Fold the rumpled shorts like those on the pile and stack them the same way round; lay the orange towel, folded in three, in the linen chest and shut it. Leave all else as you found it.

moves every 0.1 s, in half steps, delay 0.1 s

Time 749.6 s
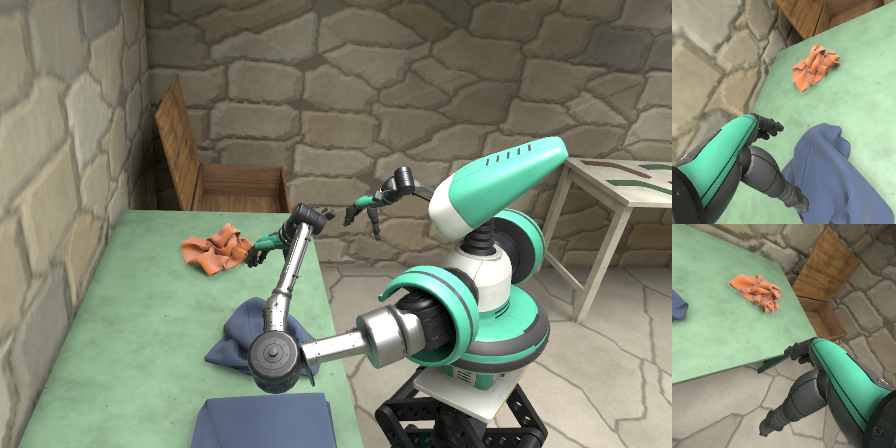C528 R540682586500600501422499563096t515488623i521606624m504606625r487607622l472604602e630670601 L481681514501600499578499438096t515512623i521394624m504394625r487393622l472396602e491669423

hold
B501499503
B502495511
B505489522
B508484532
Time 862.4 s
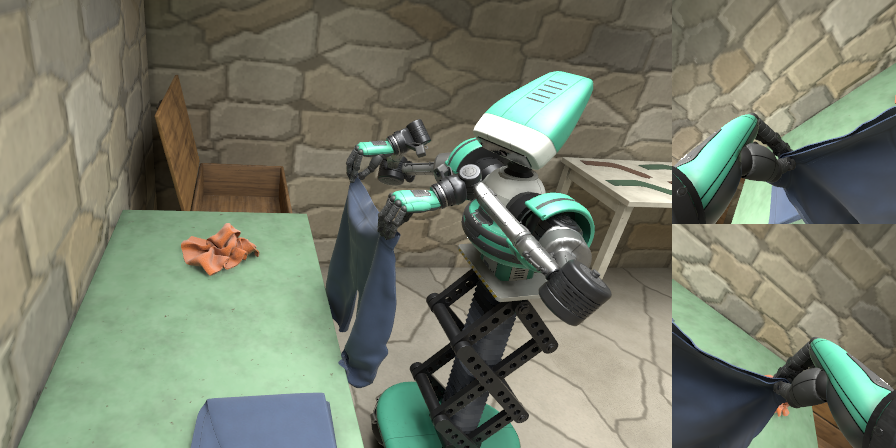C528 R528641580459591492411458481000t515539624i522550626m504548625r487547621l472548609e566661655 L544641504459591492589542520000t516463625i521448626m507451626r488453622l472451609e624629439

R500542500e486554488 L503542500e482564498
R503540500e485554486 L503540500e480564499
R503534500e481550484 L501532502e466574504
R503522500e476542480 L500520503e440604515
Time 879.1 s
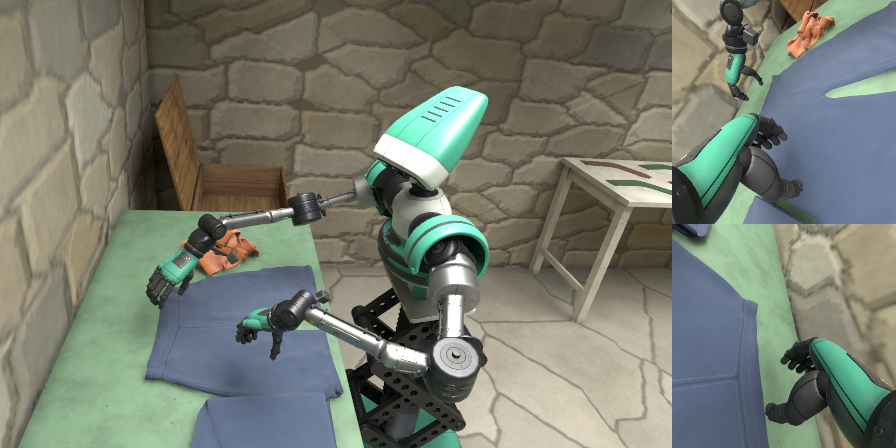C528 R411716524469595507456492411062t515508624i521586625m503585626r488586622l472588609e494679601 L482713482495600503571506430063t515492624i521415625m504415625r488414622l473412609e575666426

R525504448506468508500e500492476 L571508518499528496500
R525506448504470509500e500494473 L571510518499528496500
R527508444504470509500e503496466 L570510517498530497500
R527510444506468508500 L569514518497530495500
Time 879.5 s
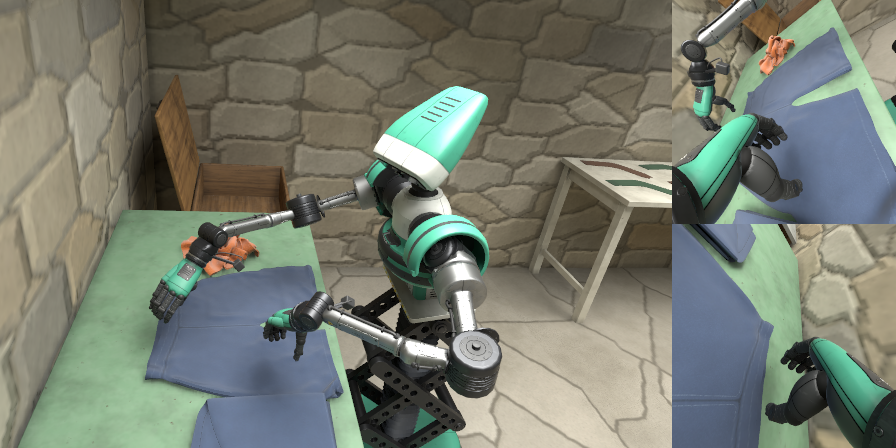C528 R416717512461592503479494402062t515508624i521586625m503585626r488586622l472588609e494677596 L497715486497600502554504416063t515492624i521415625m504415625r488414622l473412609e583660424

R527512442506468508500 L568516521497528495500
R527512444506470508500 L565516520498528497500
R522510455506476508500 L552514515499522498500
R517508469503482505500 L537510511499516498500
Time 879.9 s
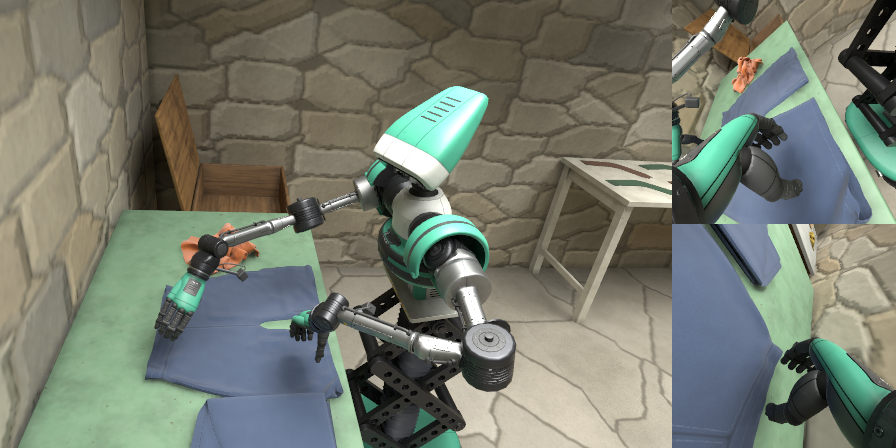C528 R422719500456590498502498400062t515508624i521586625m503585626r488586622l472588609e496676586 L512718490499600500534500406063t515492624i521415625m504415625r488414622l473412609e588655424

R509504484 L519506506
L505502504
hold
hold
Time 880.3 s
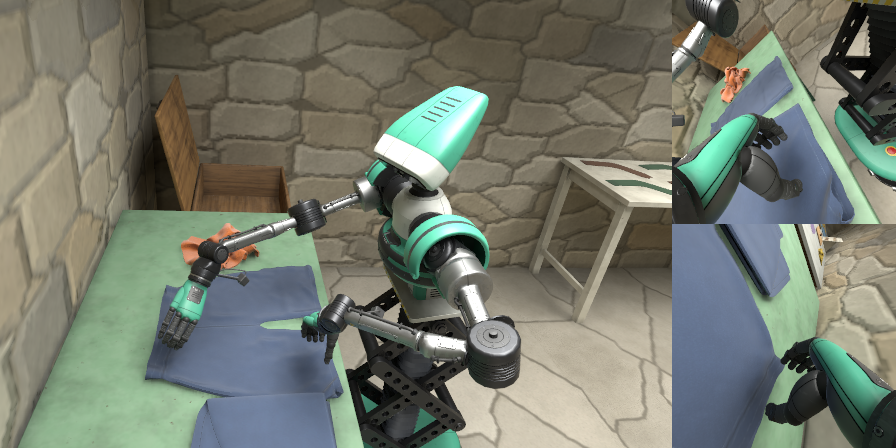C528 R424720495454589495510500401062t515508624i521586625m503585626r488586622l472588609e497675582 L517719491500600500528500404063t515492624i521415625m504415625r488414622l473412609e590653424

B500501500
B500509500
B500522500
R501500494501500502500 B500533500
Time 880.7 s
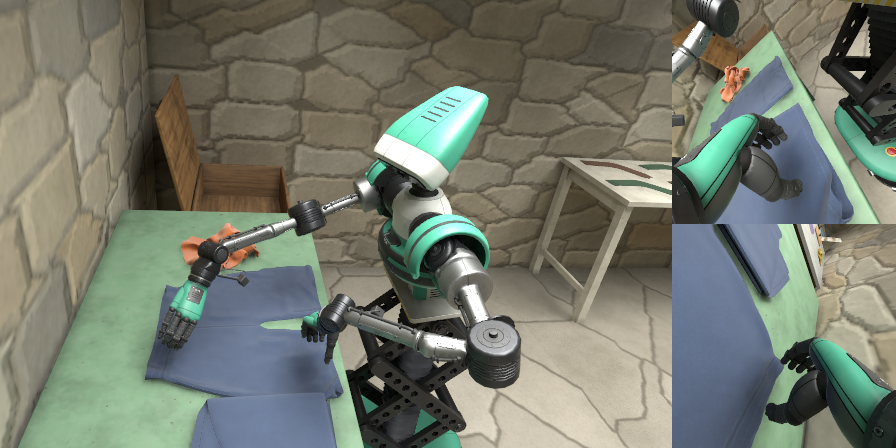C528 R424720494454589495510500401062t515508624i521586625m503585626r488586622l472588609e497675581 L517719490500600499528499404063t515492624i521415625m504415625r488414622l473412609e590653423

B500537500
B500533500
B500521499
hold
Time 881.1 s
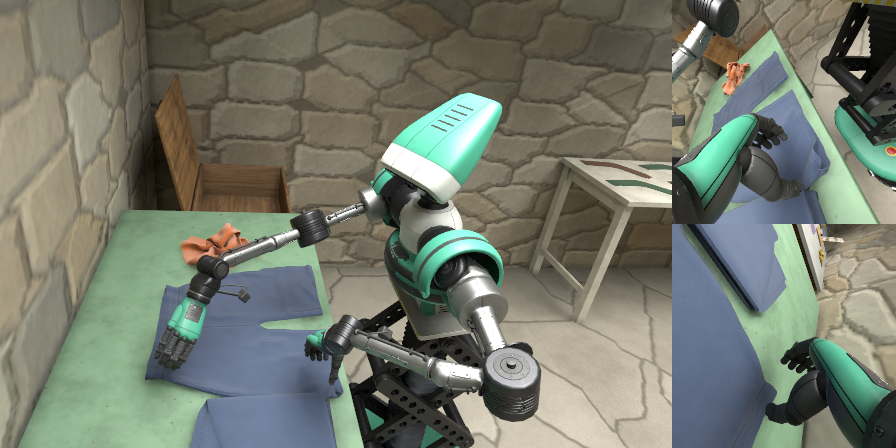C528 R427721477454588496510501401062t515508624i521586625m503585626r488586622l472588609e500676567 L520719473500600501528501404063t515492624i521415625m504415625r488414622l473412609e593653409

hold
hold
hold
hold
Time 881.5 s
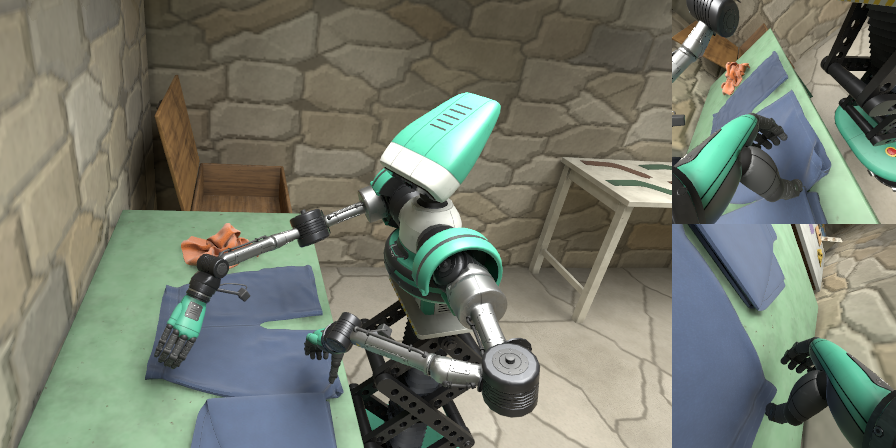C528 R427720479454589495510500400062t515508624i521586625m503585626r488586622l472588609e500676566 L520719475500600500528500404063t515492624i521415625m504415625r488414622l473412609e593653407

hold
hold
hold
hold
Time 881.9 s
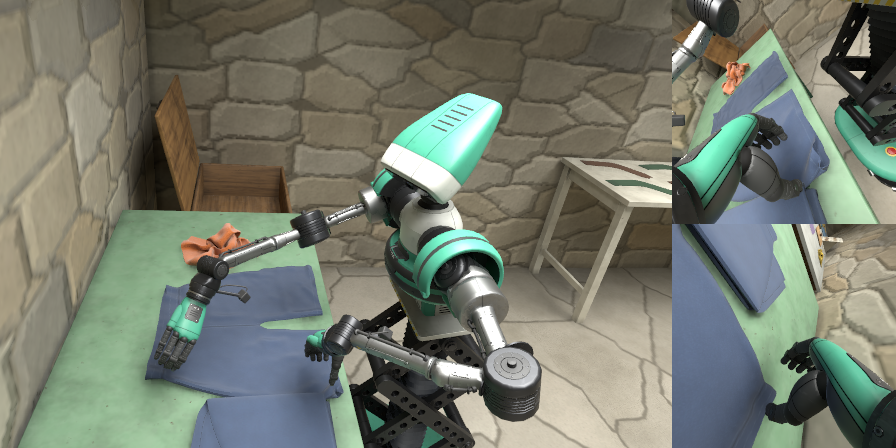C528 R427720478454589496510500401062t515508624i521586625m503585626r488586622l472588609e500676565 L520719474500600500528500404063t515492624i521415625m504415625r488414622l473412609e593653407

hold
R499508496t500504500i500496500m501496500r500496500l500496500 L503508498t500496500i500504500m500504500r500504500l500504500
R497516495t500508500m501498499 L506518498t500491500i500503500m500502500
R495526493t500503500i500498500m500498500r500498500e503492483 L509530496t500497500i500502500r500502500l500501500
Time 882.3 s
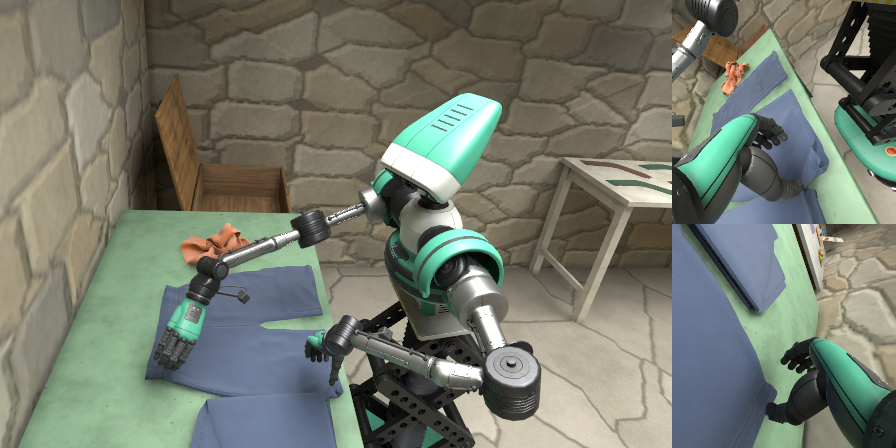C528 R427722478454589496510501401059t515510624i521584625m504583626r488584622l472586609e501676565 L521720474500600500528500404059t515490624i521417625m504416625r488416622l473415610e593653407

R493534490t500505500i500497500m500498500r500499500l500499500e504486478 L511536495t500494500i500503500m500502500r500501500l500500499
R490536490t500499500i500499500m500499500e509484464 L512540496t500501500i500501500
R490534490e517484454 L512538496t500501500m500501500l500501500
R491526491e522480451 L509530496
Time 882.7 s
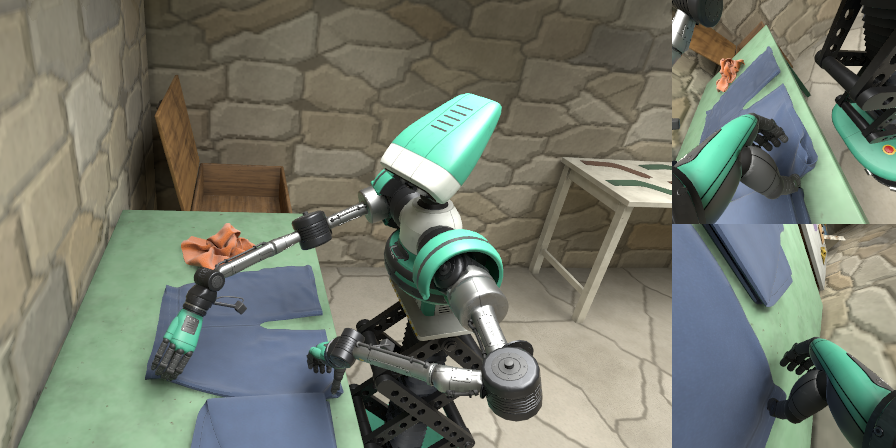C528 R425729476454589496510500401052t515514624i521581625m504581625r488582622l472584609e502673559 L523728474500600500528500404052t515486624i521419625m504419625r488418622l473416609e593654407

R497520495e519482455 L508522497
Re513490474 L504512499
R500502500
hold
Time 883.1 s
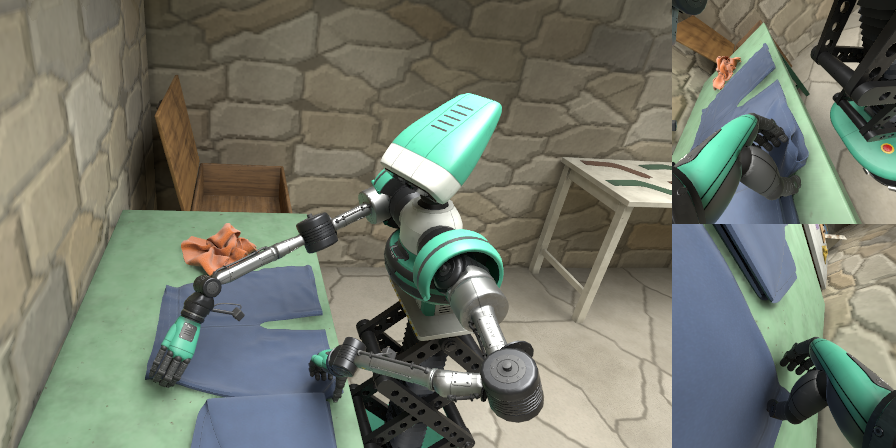C528 R424732475454589495510500401053t515513624i521581625m504582625r488582622l472584609e506670551 L524733473500600500528500404054t515487624i521419625m504418625r488418622l473416609e594655407

R500500500
hold
hold
hold
hold
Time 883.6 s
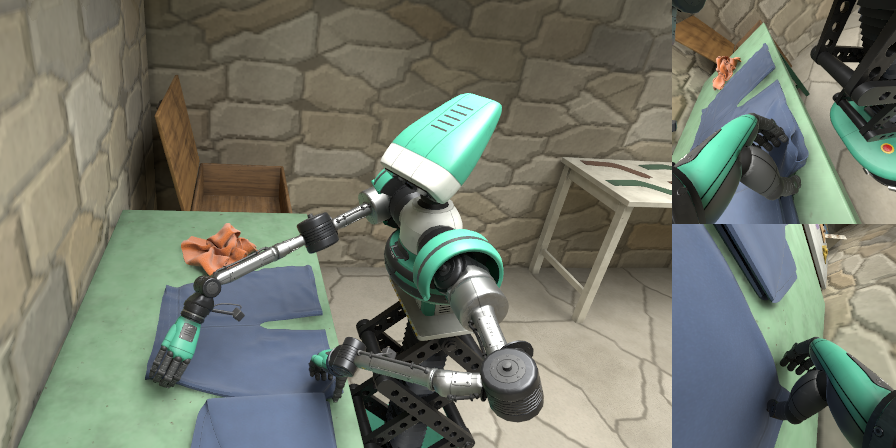C528 R424733475454589496510500401053t515513624i521581625m504582625r488582622l472584609e506669550 L524733473500600500528500404054t515487624i521419625m504418625r488418622l473416609e594655407

R500498500
hold
R500498500
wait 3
R500500500498500501500
R500502500 L500502500
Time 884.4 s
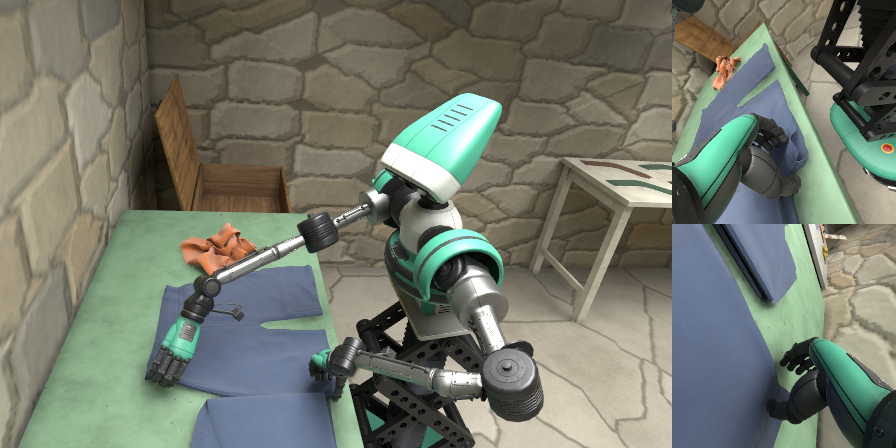C528 R424732475454588495510500401054t515513624i521581625m504582625r488582622l472584609e506669550 L524733473500600500528500404054t515487624i521419625m504418625r488418622l473416609e594655407

L500504500
hold
hold
hold
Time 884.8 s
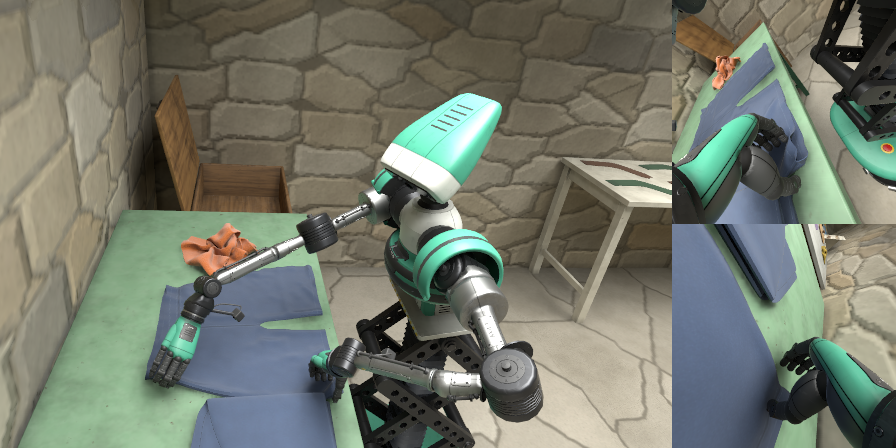C528 R424733475453588495510500401054t515513624i521581625m504582625r488582622l472584609e506670551 L524733473500600500528500404054t515487624i521419625m504418625r488418622l473416609e593655407

R498500501501500502500 L501500502
R498504501501500504500 L501504502
R500508500500498507500 L500506500
R504510502499498508500 L500506500
R506508501499500508500e486518536 L500506500
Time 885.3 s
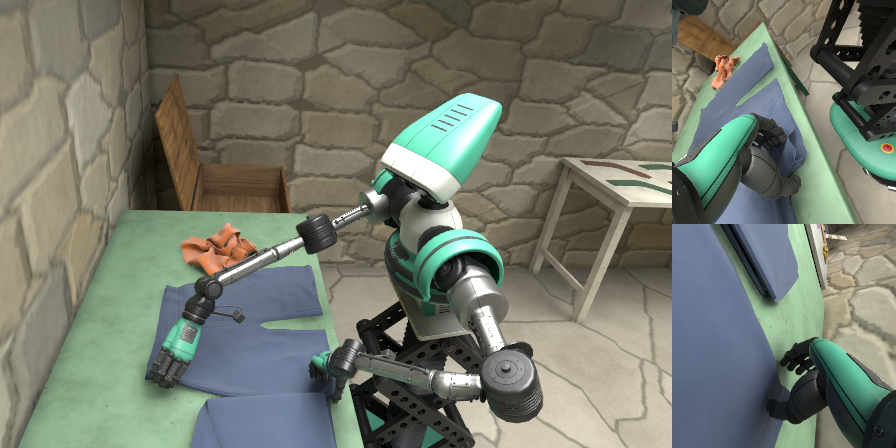C528 R424734475451587495511500401054t515513624i521581625m504582625r488582622l472584609e505672553 L524734473500600500528500404054t515487624i521419625m504418625r488418622l473416609e593655407

R504510502500500507500e490508527 L500506500
R503506500499500506500e494504516 L500506500
Re497506507
Ri501501500 L500500500
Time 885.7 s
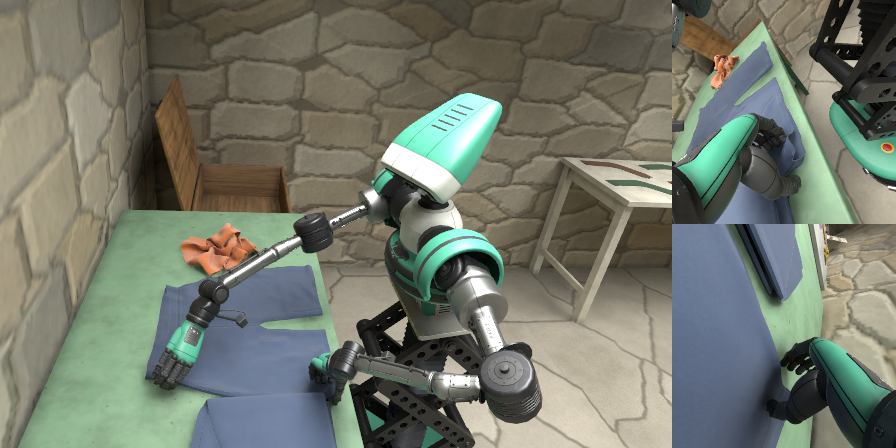C528 R424735475446584494511500401053t515513624i520580625m504582625r488582622l472584609e503675559 L524735473500600500528500404054t515487624i521419625m504418625r488418622l473416609e593656407

hold
hold
Ri502502500 L500502500
R498506501
L500504500
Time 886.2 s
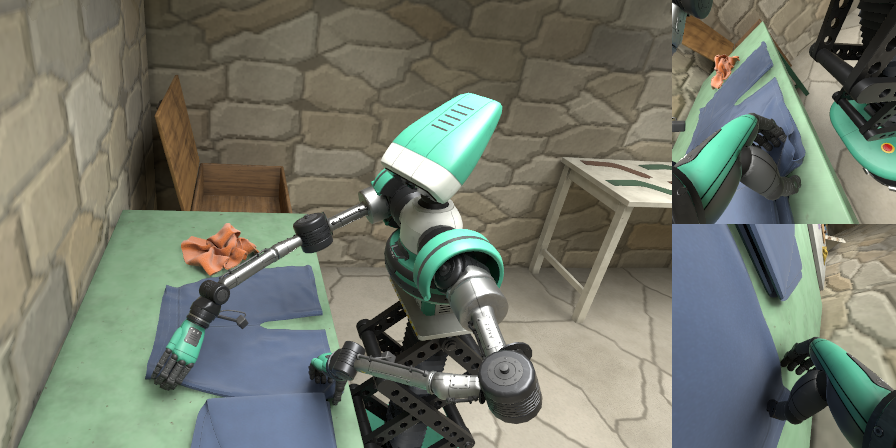C528 R424735475446584494511499401053t515513624i520580625m504582625r488582622l472584609e503675559 L524735473500600500528500404054t515487624i521419625m504418625r488418622l473416609e593656407

Ri502502501 Lm500500501
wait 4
Ri502503500
hold
Li501499500
Ri501503501 L500506497i501498500m500499500
hold
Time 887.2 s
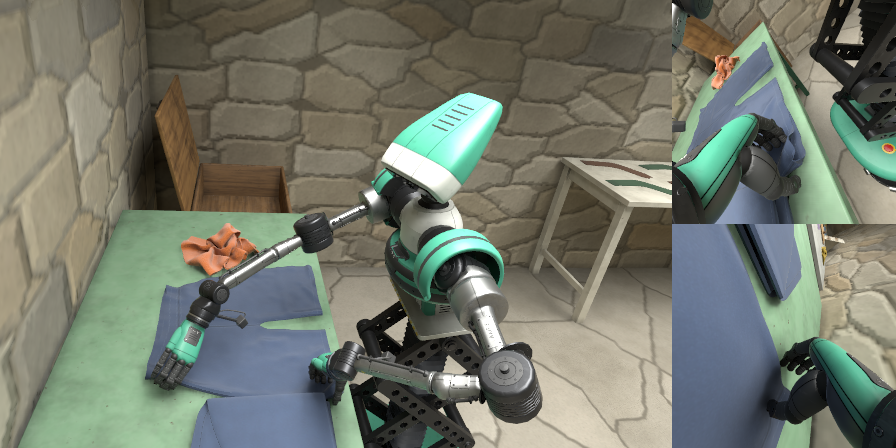C528 R424735475446584493511499401053t515513624i521581625m504582625r488582622l472584609e503675559 L524735473499600500528501404053t515487624i521419625m504419625r488418622l473416609e593656407

Ri501504501 L502504499
L500504500
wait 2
R500508500i502504500 Lm499498500
L499506498
Ri502505499 Lm500498501
hold
R502506499 L502504499m500499501
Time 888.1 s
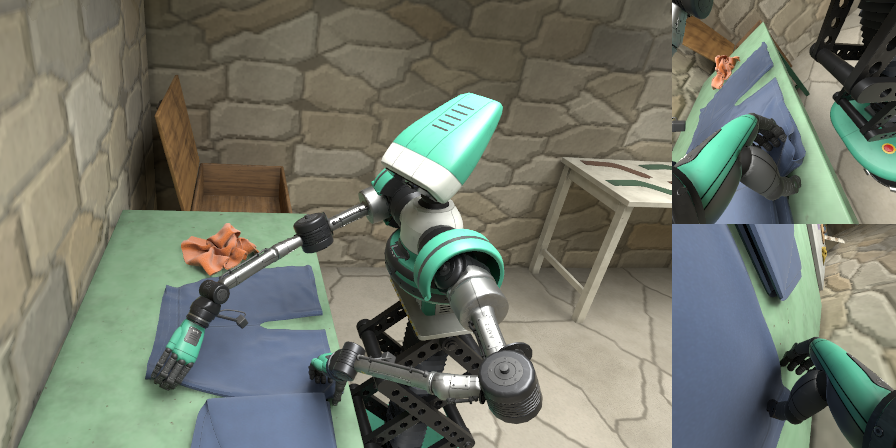C528 R424735475446584493511499401054t515513624i521581625m504582625r488582622l472584609e503675559 L524736473499600501528501404054t515487624i521419625m504419625r488418622l473416609e593656407

R502506499 Li500498501
Ri501504501
hold
hold
R500508500502498499500 Li500499500
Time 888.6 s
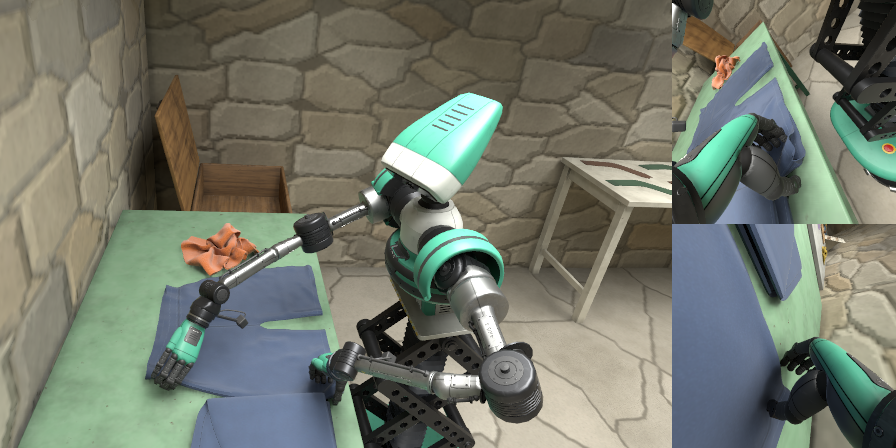C528 R424735475446584494511499401054t515513624i521581625m504582625r488582622l472584609e503675559 L524735473499600500528501404054t515487624i521419626m504418625r488418622l473416609e593656407

R500508500497496500500
R500506500496496498500
R500506500
hold
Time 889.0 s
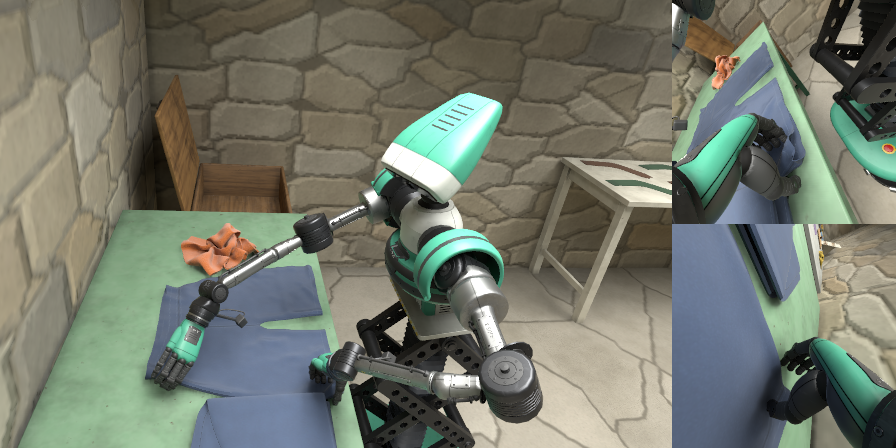C528 R424735475446584490513496401055t515513624i521583626m504582625r488582622l472584609e503676560 L524735473499600501528501404054t515487624i521419626m504419625r488418622l473416609e593656407

Ri502502500
hold
Li500498499
Ri501501500 Lm501499500
hold
Li500499500m501499501
Rt500505500i500495500m500495500r500495500l500494500 Lt500495500i500505500m500504500r500505500l500504500
L500504500
